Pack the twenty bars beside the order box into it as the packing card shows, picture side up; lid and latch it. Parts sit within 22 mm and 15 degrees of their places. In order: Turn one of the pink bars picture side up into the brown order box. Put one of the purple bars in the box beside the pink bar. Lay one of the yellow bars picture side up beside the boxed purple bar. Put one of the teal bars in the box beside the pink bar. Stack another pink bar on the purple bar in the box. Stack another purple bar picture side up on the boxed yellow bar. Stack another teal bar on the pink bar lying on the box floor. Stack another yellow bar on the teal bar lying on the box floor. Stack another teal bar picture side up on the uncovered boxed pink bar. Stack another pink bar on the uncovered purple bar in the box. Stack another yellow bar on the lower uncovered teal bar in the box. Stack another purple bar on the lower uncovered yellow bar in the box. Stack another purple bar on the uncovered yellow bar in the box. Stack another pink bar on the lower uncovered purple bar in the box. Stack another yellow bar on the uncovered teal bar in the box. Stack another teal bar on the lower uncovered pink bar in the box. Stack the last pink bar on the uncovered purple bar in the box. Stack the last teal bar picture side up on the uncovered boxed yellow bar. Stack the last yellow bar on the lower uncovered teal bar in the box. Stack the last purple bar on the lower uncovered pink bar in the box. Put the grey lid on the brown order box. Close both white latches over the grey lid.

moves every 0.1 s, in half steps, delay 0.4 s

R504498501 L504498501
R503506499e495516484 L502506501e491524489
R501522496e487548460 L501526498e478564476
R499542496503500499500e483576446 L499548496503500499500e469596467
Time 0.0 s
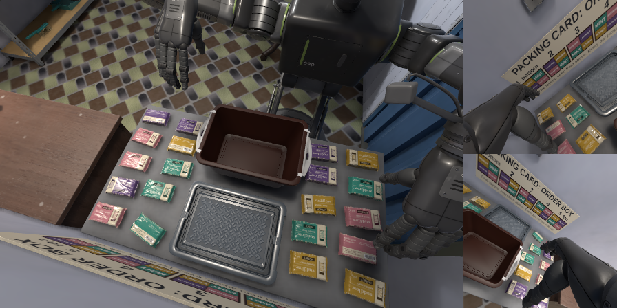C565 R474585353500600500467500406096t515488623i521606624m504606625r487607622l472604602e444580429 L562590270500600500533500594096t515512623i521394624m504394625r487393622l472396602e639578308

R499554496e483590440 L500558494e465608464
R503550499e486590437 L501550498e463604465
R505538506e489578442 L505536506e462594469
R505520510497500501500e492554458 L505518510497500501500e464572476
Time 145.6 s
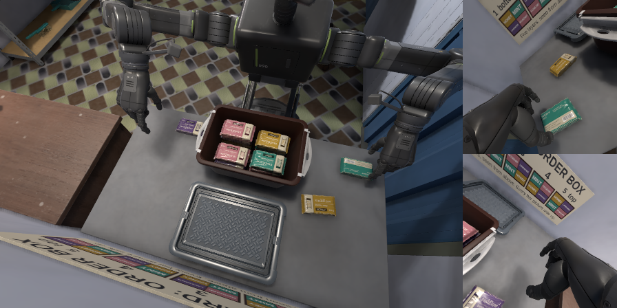C565 R439617340500600501473501404046t515505625i515588625m506543574r490540566l479539559e407595427 L601647314500600500527500596046t515495624i515412625m506457574r490460566l479461559e670620381

hold
R501498503 L502498501
hold
R501498503
hold
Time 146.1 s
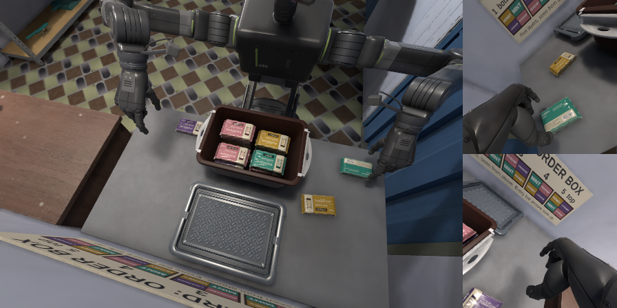C565 R439617339500600500473500404046t515505625i515588625m506543574r490540566l479539559e407594427 L601647314500600500527500596046t515495624i515412625m506457574r490460566l479461559e670620382

hold
L499512502500502500500
L499528502
L499538502500502500500
L499540502
L499538504
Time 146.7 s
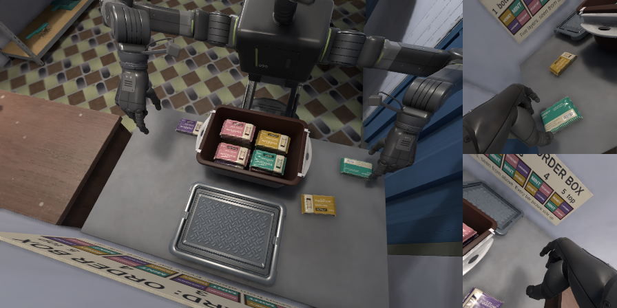C565 R439617339500600500473500404046t515505625i515588625m506543574r490540566l479539559e407594427 L601647314500600500527500596046t515495624i515412625m506457574r490460566l479461559e670621382

L499528504
L499514502
hold
hold
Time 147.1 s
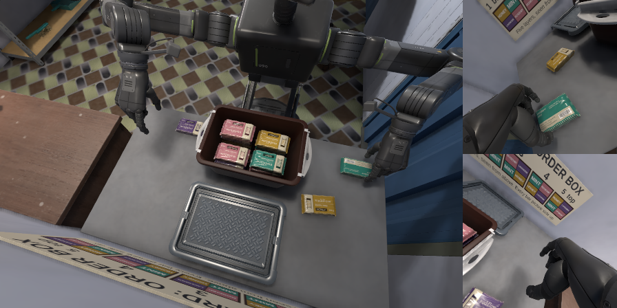C565 R439617339500600500473500404046t515505625i515588625m506543574r490540566l479539559e407594427 L601654314500600500529500596046t515495624i515412625m506457574r490460566l479461559e670622383

hold
R509494499501504492500 L499498502t500493500i500507500
R521490492502506480500 L499500502t500488500i500512500
R536484484503512465500 Lt500487500i500512500
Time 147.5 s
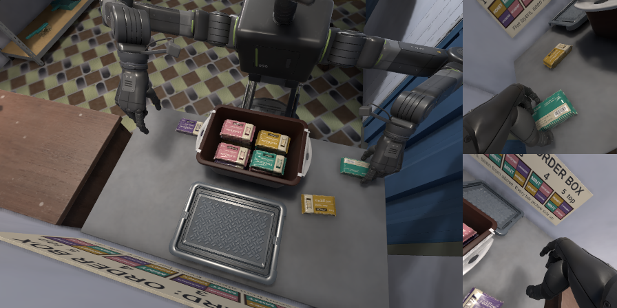C565 R439617339500600500473500404046t515505625i515588625m506543574r490540566l479539559e407594427 L601659314500600500529500596046t515495624i515412625m506457574r490460566l479461559e671623384

R547478479504516455500 L500500500t501496500i501504500r500500499
R556474476507518446500 L500502500t502487499i502513499m500500497r500500497l500500498
R558474475508520442500 Lt502477496i503523496
R563476474507522437500e505500478 Lt501475496i502524496m500500497r500500497l501500497
R563478474507522437500e503502484 L501496503t501473495i502527495m500500497r500500497
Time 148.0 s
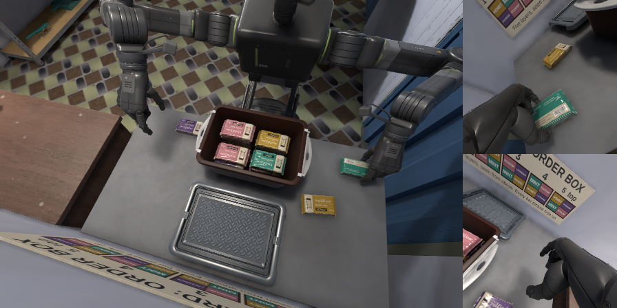C565 R444616338513599501469506405046t515505625i515588625m506543574r490540566l479539559e408594425 L601659314500600500529500596035t514488624i514419625m506457574r490460566l479461559e671623384

R565480474507522437500 L499474502t502473495m500500497r500500497l501499497
R564482476507520437500 L497446501499500502500m500500497r500500497
R566484477505520437500 L479420502506496508500m500500497r500500497l500500498
R564488476507522437500 L457408503514492517500m500500497l500500498
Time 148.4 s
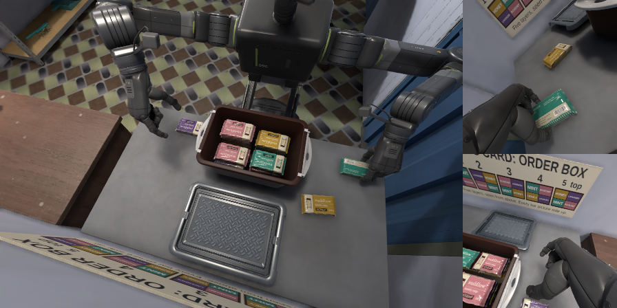C565 R457610332551586502462524411046t515505625i515588625m506543574r490540566l479539559e409593419 L601659313500600500529500596034t515487624i515420625m506456571r490460563l479461557e671622384

R566490477507522437500 L434410502521488526500m500500497r500499497l500500498
R566494477507522437500e499520491 L422420502525484533500e471444445
R565494479506520441500 L413428502528482536500m500499498l500499499e470440449
R559494481506518447500 L415430504528482536500
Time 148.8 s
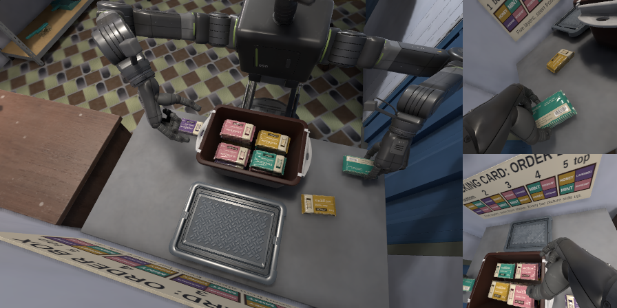C565 R470606327579561497464543418046t515505625i515588625m506543574r490540566l479539559e409596416 L601653313499600500528500596034t515487624i515420625m506456568r490460560l479460554e670620382

R547494485504514459500 L413432504530482537500r499499499l500499499
R532494491503510471500 L411434503530482539500
R518496497500506485500 L409440503530482539500
R506498502500502494500 L406442506530480539500r500498499l500499500e467464466
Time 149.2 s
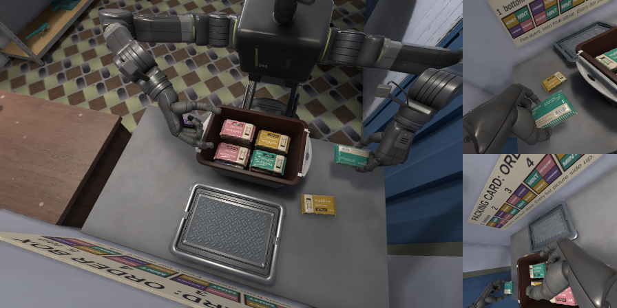C565 R486603321597518484476563426046t515505625i515588625m506543574r490540566l479539559e408600414 L584634314476596516519488597034t515487624i514420625m506456564r491459557l479460552e665609370

L404450505531480541500e466468468
L401458506532480544500e469476471
L399468508534480544500
L397478507535478543500
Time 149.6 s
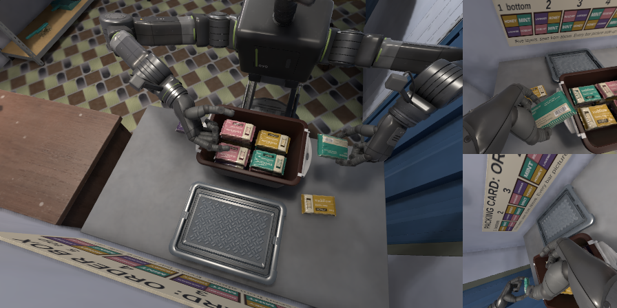C565 R493601318597497477485569429046t515505625i515588625m506543574r490540566l479539559e408602412 L565621315450581531512472595034t515487624i514420625m506455563r490458556l478459551e658601362

L393482506534478544500
L393486508534478544500
L398490512532478544500e456484467
L407492510529480541500
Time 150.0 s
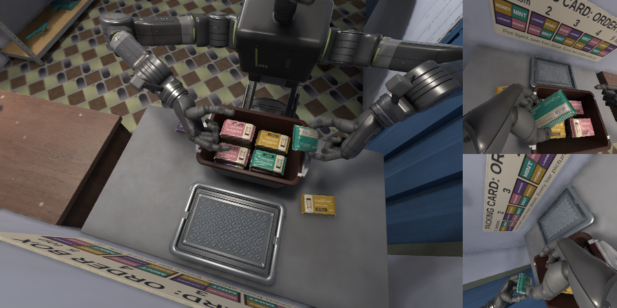C565 R493602318597496477486569429046t515505625i515588625m506543574r490540566l479539559e408602412 L544611316425554538510453588034t515487624i514420625m506455563r490457556l478458551e651595355

L426492510523484533500
L449494507516490522500
L475496505
L493498502503498505500
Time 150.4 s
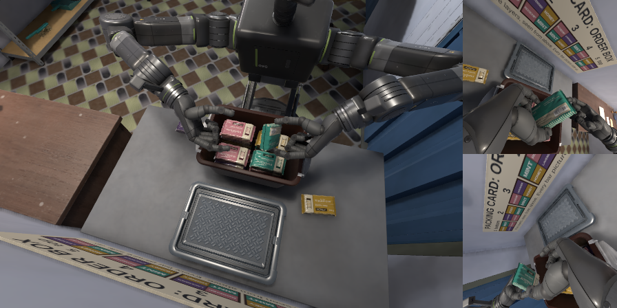C565 R493601318597496477486569429046t515505625i515588625m506543574r490540566l479539559e408602412 L521607317408520534514437576034t515487624i514420625m506455563r490457556l478458551e642593348

L501498503
hold
hold
R516498497 Lt501473494i504527494
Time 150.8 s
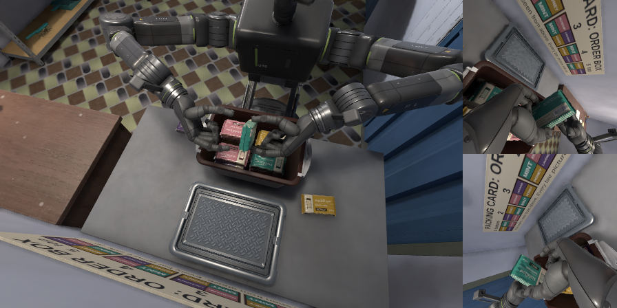C565 R493602318597496477486569429046t515505625i515588625m506543574r490540566l479539559e408602412 L509606318404500528520430569034t515487624i514420625m506455563r490457556l478458551e636589344

R532500491498500499500
R543500489
R543498491
R538494493
